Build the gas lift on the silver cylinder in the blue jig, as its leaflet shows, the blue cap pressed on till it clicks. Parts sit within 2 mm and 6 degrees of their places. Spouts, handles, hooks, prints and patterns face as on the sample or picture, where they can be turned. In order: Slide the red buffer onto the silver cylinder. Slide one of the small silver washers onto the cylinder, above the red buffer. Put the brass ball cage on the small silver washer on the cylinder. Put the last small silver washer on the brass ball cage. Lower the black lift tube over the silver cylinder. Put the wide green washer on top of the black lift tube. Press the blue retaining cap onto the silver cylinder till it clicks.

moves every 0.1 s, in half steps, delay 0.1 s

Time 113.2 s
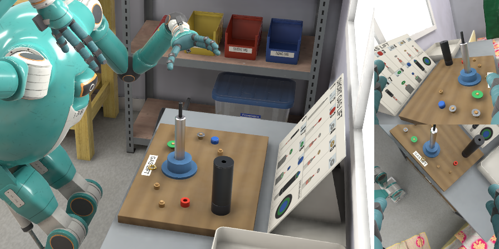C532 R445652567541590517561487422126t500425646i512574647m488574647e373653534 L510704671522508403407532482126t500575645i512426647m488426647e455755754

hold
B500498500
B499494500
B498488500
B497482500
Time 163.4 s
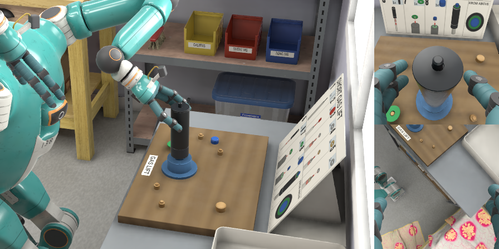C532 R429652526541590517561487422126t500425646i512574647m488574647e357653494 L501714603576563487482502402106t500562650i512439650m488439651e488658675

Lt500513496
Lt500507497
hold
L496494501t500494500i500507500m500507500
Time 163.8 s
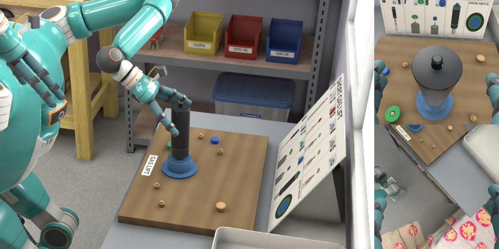C532 R429652526541590517561487422126t500425646i512574647m488574647e357653494 L501714603576563487482502402126t500575645i512426647m488426647e488658675

L486478502t500487500i500512500m500512500
L476458504t500488500i500511500m500511500
L467446506500500503500t500491499i500510499m500511499
L467446512501500510500t500494500i500510500m500511500
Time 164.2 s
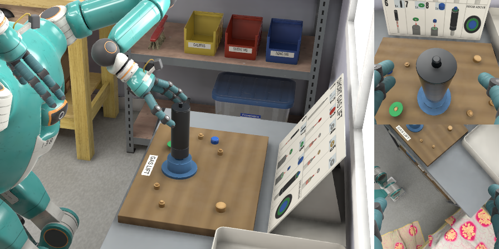C532 R429652526541590517561487422126t500425646i512574647m488574647e357653494 L496706604576564487481501402104t500562646i512440647m488440647e486653676

L471454522504500518500t500495500i500511500m500511500
L482478533505500526500t500494500i500511500m500512500
L499514545506500533500t500493499i500511497m500512496e497506564
L513542551506500536500t500492499i500511492m500512491
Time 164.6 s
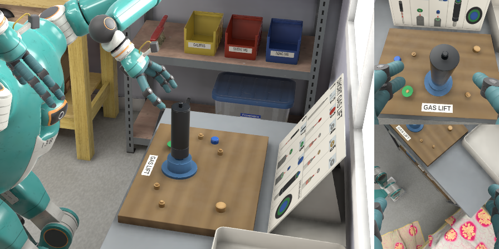C532 R429652526541590517561487422126t500425646i512574647m488574647e357653494 L491702611563577489481501402082t500554646i512454646m488455646e484650686

L517550550506500536500t500492500i500513486m500513485
L516554546508498534500t500491497i500511487m500509488
L513558540508498534500t500491493i500504493m500503493
L512562536506500536500t500491490i500502497m500501498
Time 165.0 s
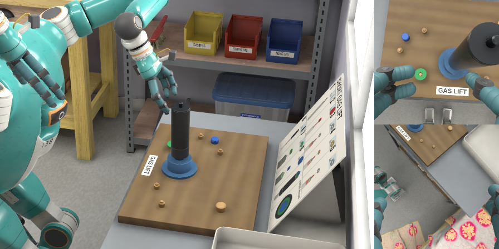C532 R429652526541590517561487422126t500425646i512574647m488574647e357653494 L494715621540592493482501402057t500542642i512468632m488469631e485658698

L512566533506500536500t500490487
L511568529508500534500t500493497i500502499m500502499e504536518
L509570521508500534500t500502503i500500499m500501500e505534509
L507574516506500533500t500501500
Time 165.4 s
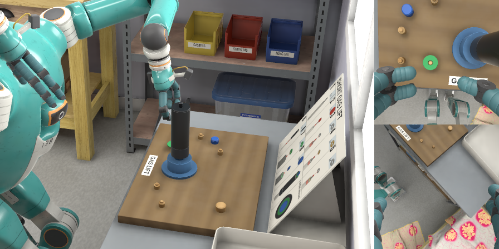C532 R429652526541590517561487422126t500425646i512574647m488574647e357653494 L495730627514599498482500402048t500534635i512469631m488469631e485667703

L507580513505500526500t500498497i500501500m500501500
L505576509504500516500t500495497i500504499m500503499
L501558504501500507500t500498496i500500501m500499500
L499536501i500499500m500499500
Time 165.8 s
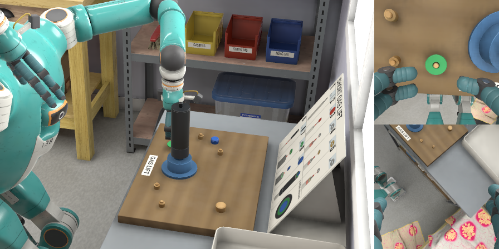C532 R429652526541590517561487422126t500425646i512574647m488574647e357653494 L496746630499600500482500402044t500532632i512471630m488471630e487676703

L499516501
hold
hold
L504512499t500498500
L507526499i500502500m500501500
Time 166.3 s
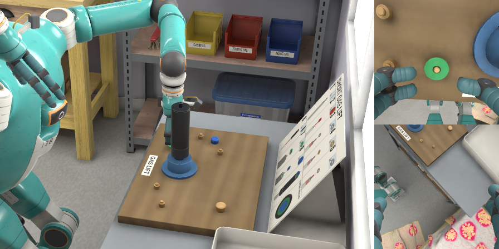C532 R429652526541590517561487422126t500425646i512574647m488574647e357653494 L496748630500600500482500402046t500532629i512469630m488470630e487678703

L503532500
L503526500
L500514500m500501500
hold
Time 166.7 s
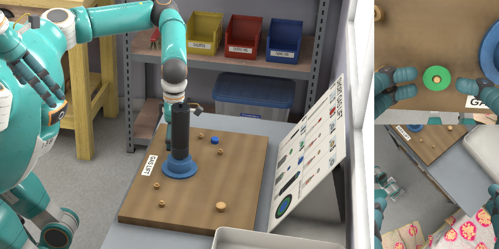C532 R429652526541590517561487422126t500425646i512574647m488574647e357653494 L497754630500600500482500402043t500530629i512471630m488470630e488681702

hold
hold
Lt500491500i500508500m500508500
Lt500488500i500512500m500512500
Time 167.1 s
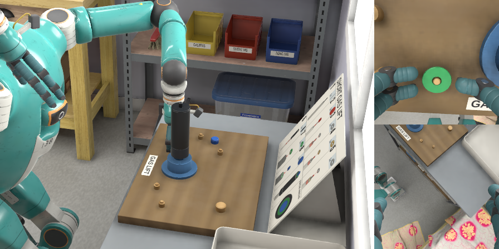C532 R429652526541590517561487422126t500425646i512574647m488574647e357653494 L496754630500600500482500402039t500528630i512473630m488472630e488681702

Lt500499500i500501500m500501500
Lt500500499i500500499m500500499
Lt500498498i500501499m500501499
Lm500503499
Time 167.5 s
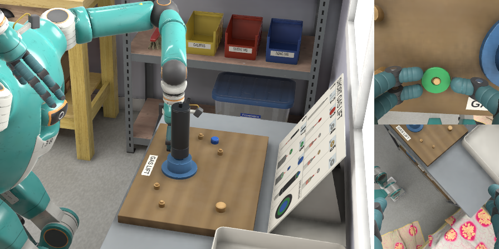C532 R429652526541590517561487422126t500425646i512574647m488574647e357653494 L496754630500600500482500402029t500524629i512477630m488477630e488681702

Lt500498501i500502501m500502501
Lt500501501i500504501m500499501
Lt500499500i500501500m500501500
Lt500497498i500501499m500502499
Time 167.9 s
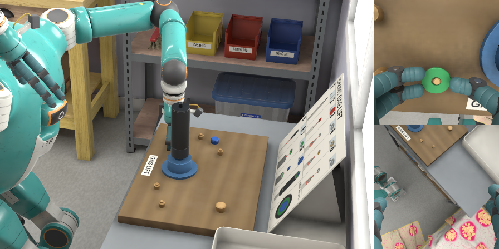C532 R429652526541590517561487422126t500425646i512574647m488574647e357653494 L496754630500600500482500402027t500523630i512480631m488478631e488681702

Lt500498499i500499499m500501499
Lt500498499i500501499m500502499
Lt500497499
Li500502500m500503499
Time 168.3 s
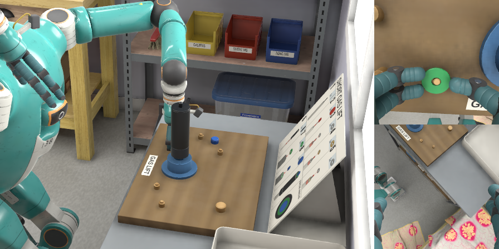C532 R429652526541590517561487422126t500425646i512574647m488574647e357653494 L496754630500600500482500402027t500523629i512479630m488478630e488681702

hold
L500498500
L500494500i500502499
L500488500
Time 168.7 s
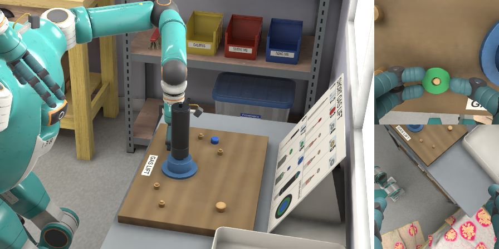C532 R429652526541590517561487422126t500425646i512574647m488574647e357653494 L497753630500600500482500402027t500523629i512479631m488478630e488681702

L500478500
L500464500
L500442500500502500500e496466504
L500420500501506499500e494454503
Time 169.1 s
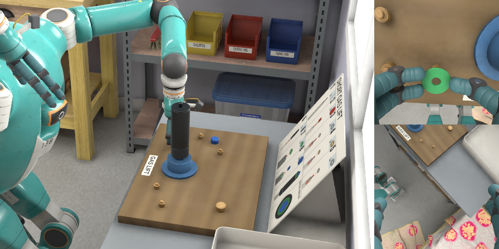C532 R429652526541590517561487422126t500425646i512574647m488574647e357653494 L497745630500600500481500402027t500523629i512479630m488478630e487676703

L499406499501510499500e493450498
L499400496500514500500e492454497
L500396489500516500500e493452487
L502400482500516500500e495454480
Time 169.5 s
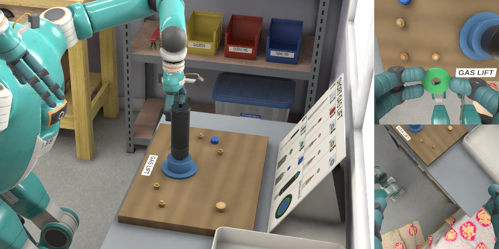C532 R429652526541590517561487422126t500425646i512574647m488574647e357653494 L497723628501600500471500404027t500523629i512479630m488478630e485665702

L504404469500516500500
L504412458500514500500
L506428445500514500500
L507446432501514501500
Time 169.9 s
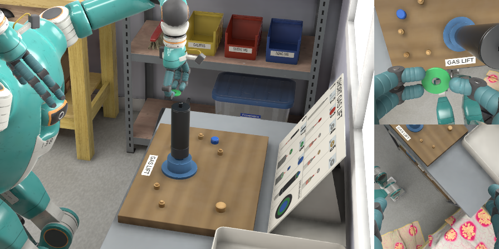C532 R429652526541590517561487422126t500425646i512574647m488574647e357653494 L498704619501600500461500408027t500523629i512479630m488478630e486657692

L507464432500510500500
L507484446
L505496468
L502500487
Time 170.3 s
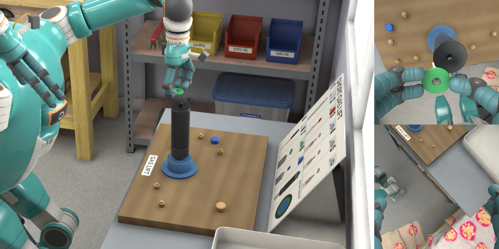C532 R429652526541590517561487422126t500425646i512574647m488574647e357653494 L499699608500600500457500410027t500523629i512479630m488478630e487655680

hold
hold
L507504487
L512510475
L511514476
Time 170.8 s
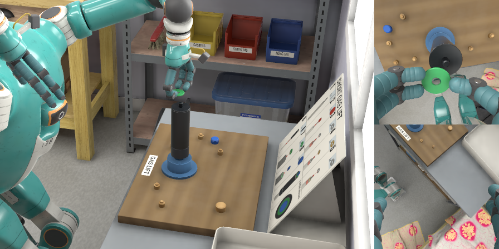C532 R429652526541590517561487422126t500425646i512574647m488574647e357653494 L500700606501600500457500410027t500523629i512479630m488478630e487656677

L507514485
L504516493
L501518499
L500522500
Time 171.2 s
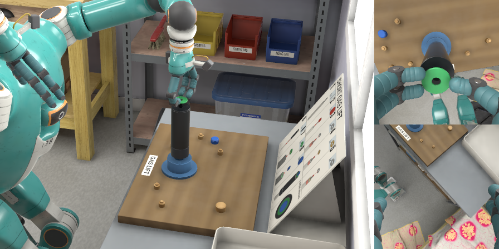C532 R429652526541590517561487422126t500425646i512574647m488574647e357653494 L502703603500600500457500410027t500523629i512479630m488478630e488658675

L500522500
L500514500
hold
hold
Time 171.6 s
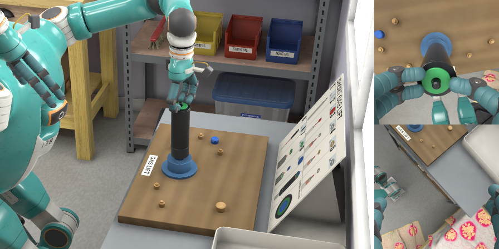C532 R429652526541590517561487422126t500425646i512574647m488574647e357653494 L502707603501600500457500410027t500523629i512479630m488478630e488659675

L500500500t500498500i500501500m500501500
L500498500t500501500i500501500m500499500
Lt500502500i500498500m500498500
L500498500t500503500i500497500m500497500
Lt500504500i500495500m500497500
L500498500
L500496500
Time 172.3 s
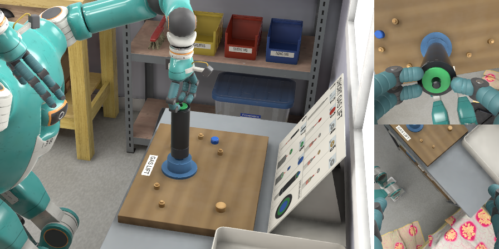C532 R429652526541590517561487422126t500425646i512574647m488574647e357653494 L502706603501600500457500410034t500526630i512476631m488475631e488659675

L500494500
L503480503
L507464510
L522466529e494480520
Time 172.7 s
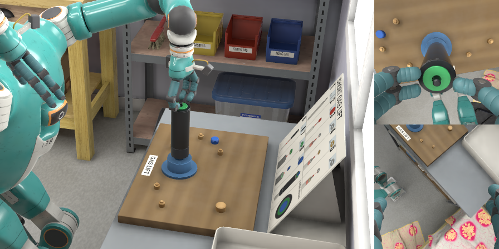C532 R429652526541590517561487422126t500425646i512574647m488574647e357653494 L502703603500600500457500410036t500527630i512474631m488474631e487657676

L537478551
L551494568500494500500
L557508578500490500500
L560522581500488500500
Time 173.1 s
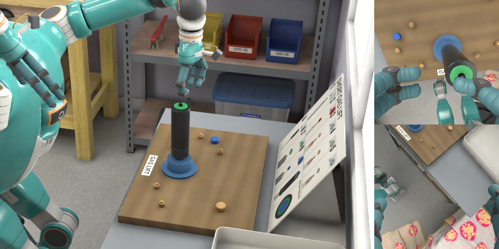C532 R429652526541590517561487422126t500425646i512574647m488574647e357653494 L511699615500600499459500409036t500527630i512474631m488474631e487657686

L559534577503488500500
L552550566503488500500
L544566558500486500500
L534578545500486500500
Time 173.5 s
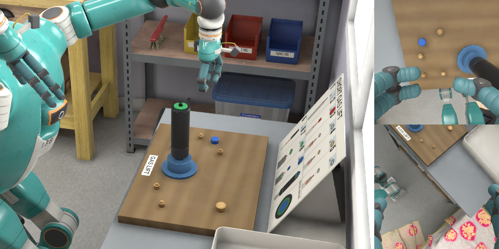C532 R429652526541590517561487422126t500425646i512574647m488574647e357653494 L522709631500600500468500405036t500527630i512474631m488474631e487663697

L525584532500488500500e499532525
L516590520500488500500
L508592512500488500500
L504590504499492499500
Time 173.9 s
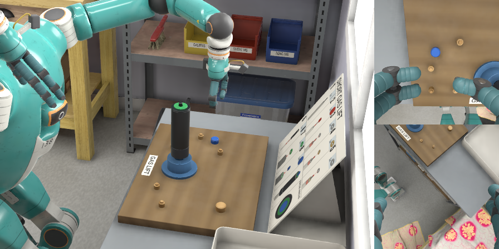C532 R429652526541590517561487422126t500425646i512574647m488574647e357653494 L527728638499600500477500403036t500527630i512474631m488474631e487672701

L501586501499494499500
L500568500
L500546500
L500522500
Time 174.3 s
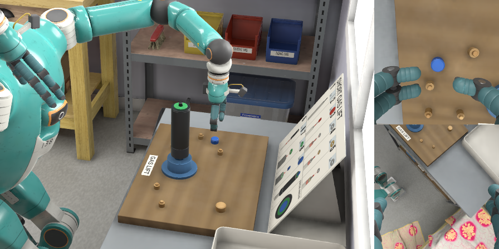C532 R429652526541590517561487422126t500425646i512574647m488574647e357653494 L528744638500600500481500402036t500527630i512474631m488474631e488679701

hold
hold
L499512499t500498500
L497524497t500495499i500502499m500502499
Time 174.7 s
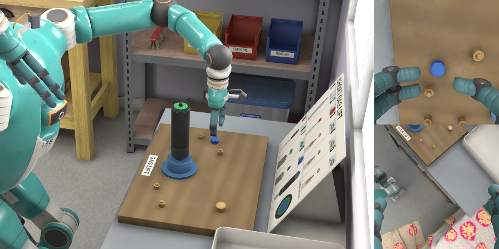C532 R429652526541590517561487422126t500425646i512574647m488574647e357653494 L528746638500600500481500402036t500527630i512474631m488474631e488680701

L497528497t500498500i500502500m500502500
L499526499t500497499i500502499m500502499
L500526500t500495498i500504499m500504499
L500522500t500493497i500505498m500505498
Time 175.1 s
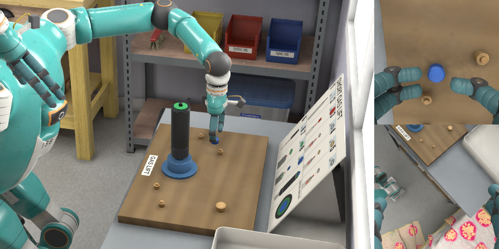C532 R429652526541590517561487422126t500425646i512574647m488574647e357653494 L527752638500600500481500402030t500523629i512476630m488476630e488683701

L500512500t500502501i500500501m500500501
hold
hold
Lt500497501i500504501m500504501
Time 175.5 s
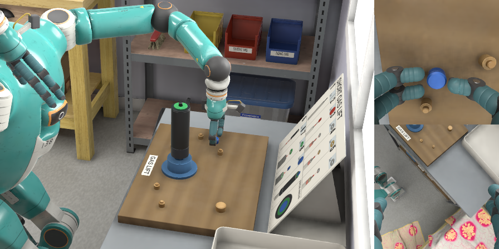C532 R429652526541590517561487422126t500425646i512574647m488574647e357653494 L527755638500600500481500402028t500523629i512478630m488478630e488683701

Li500505500m500505500
Lt500495500i500505500m500505500
Lt500496500i500505500m500505500
Li500505500m500505500
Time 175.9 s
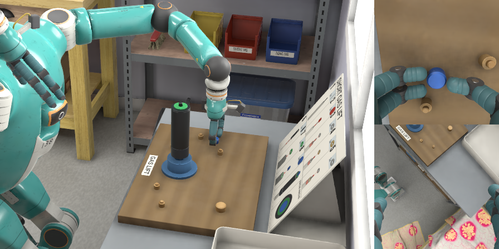C532 R429652526541590517561487422126t500425646i512574647m488574647e357653494 L527755638500600500481500402020t500519629i512482631m488482631e488683701

Lt500497500i500505500m500505500
Lt500502500i500501500m500505500
Lt500500499i500501499m500501499
Lt500498498i500502498m500502498
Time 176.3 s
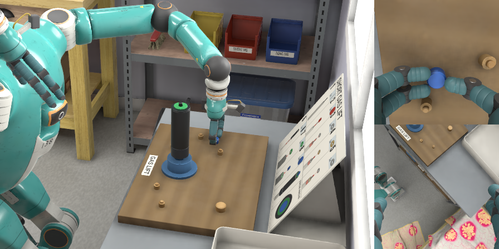C532 R429652526541590517561487422126t500425646i512574647m488574647e357653494 L527755638500600500481500402015t500519630i512485631m488487631e488683701

Lt500496497i500503498
Lt500496498
Li500504498m500503499
L500498500
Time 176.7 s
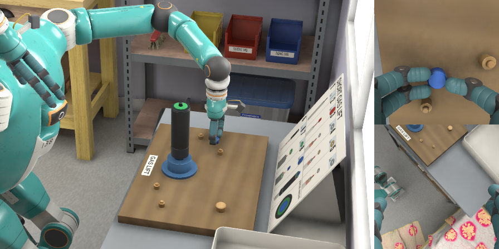C532 R429652526541590517561487422126t500425646i512574647m488574647e357653494 L527755638500600500481500402015t500518629i512485631m488486630e488683701

L500482500
L501460499
L501434499
L500416500503500500500e497454497
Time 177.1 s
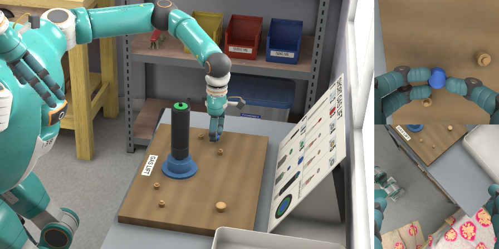C532 R429652526541590517561487422126t500425646i512574647m488574647e357653494 L527749638500600500481500402015t500518629i512485631m488486631e488680701

L499404499e494446497
L496400496
L492400491
L486404485
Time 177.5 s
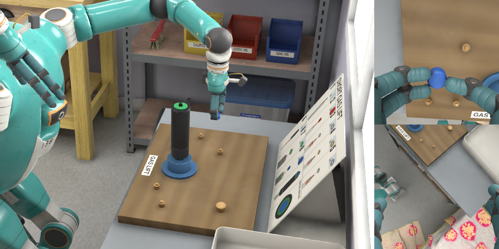C532 R429652526541590517561487422126t500425646i512574647m488574647e357653494 L527727637500600501481501402015t500518629i512485631m488486631e487669700

L478410474
L471414464
L464428454
L458438447t500495498
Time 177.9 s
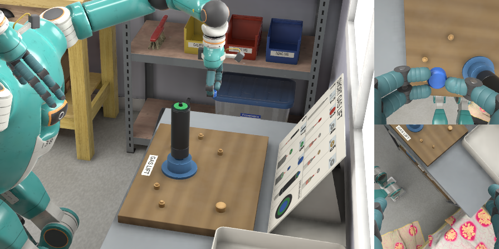C532 R429652526541590517561487422126t500425646i512574647m488574647e357653494 L522708631500600501481501402015t500518629i512485631m488486631e486660694

L451454442
L448464436i500505498
L447476435e497476453
L448486436
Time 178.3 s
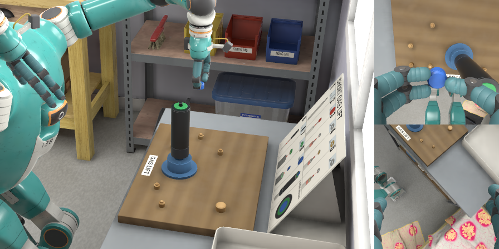C532 R429652526541590517561487422126t500425646i512574647m488574647e357653494 L511698617500600501481501402015t500518630i512485631m488486631e486655684

L459494451
L473498468499500501500
L488500484
hold
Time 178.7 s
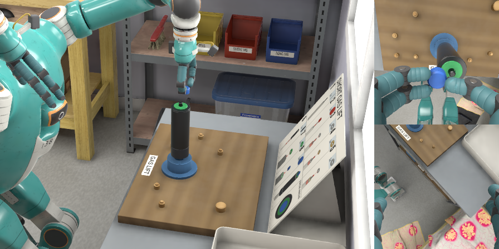C532 R429652526541590517561487422126t500425646i512574647m488574647e357653494 L503697608500600501481501402015t500518630i512485631m488486631e486653678

L500500500
hold
L499502499m500504498
L495506489499500499500t500490495i500509496m500507497
L489512477497500497500t500485491i500513493m500511494
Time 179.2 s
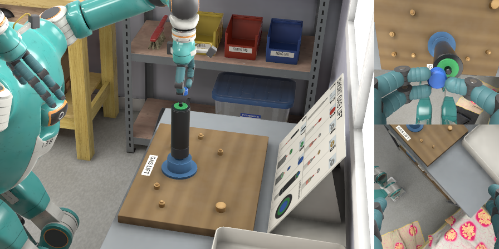C532 R429652526541590517561487422126t500425646i512574647m488574647e357653494 L502697606500600500481500402015t500518630i512485631m488487631e486654678

L491516479497500497500
L495518489i500514493m500512494
L499518496497500497500t500484491
L499518499t500484490
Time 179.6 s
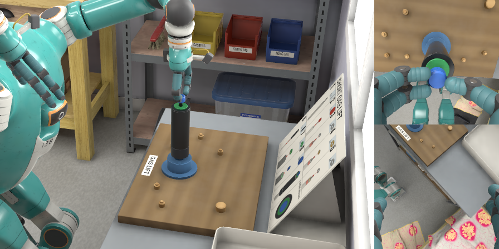C532 R429652526541590517561487422126t500425646i512574647m488574647e357653494 L501701603503600498481499402015t500518630i512486631m488487631e487655676

L500518500499500499500t500483489i500514492m500512493
L500518500i500515492m500513493
L500518500
L501524501t500481487i500517491m500515492
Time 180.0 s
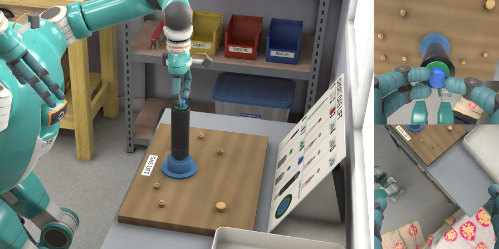C532 R429652526541590517561487422126t500425646i512574647m488574647e357653494 L501703603504600497481498402015t500518630i512486631m488487631e487656677

L501530501t500479486i500518490m500516491
L501536501m500516490
L501536501m500516491
L501532501t500480488m500515492
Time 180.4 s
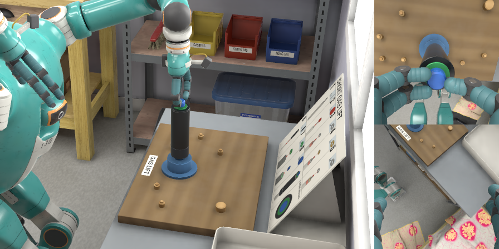C532 R428652526541590517561487422126t500425646i512574647m488574647e357653494 L501704603504600496481497402013t500517629i512486630m488488629e487657678

L501522501t500482490i500515493m500513494
L501510501t500485492i500513494m500512495
L501498501t500487493i500511495m500510496
L500490503t500489495i500509496m500508497
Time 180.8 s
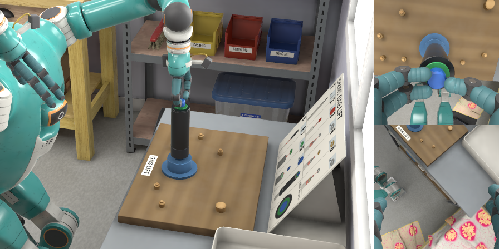C532 R429652526541590517561487422126t500425646i512574647m488574647e357654494 L501703603503600497481498402013t500517629i512486630m488488630e487657677

L499488501t500492496i500507497m500506497
Lt500495497i500506498m500504498
Lt500496498i500504498m500503498
hold
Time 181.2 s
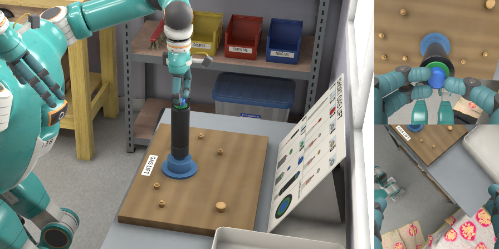C532 R429652526541590517561487422126t500425646i512574647m488574647e357653494 L501702603503600498481498402013t500517630i512486631m488488631e487656677

hold
L500500500
L500504500
L500504500
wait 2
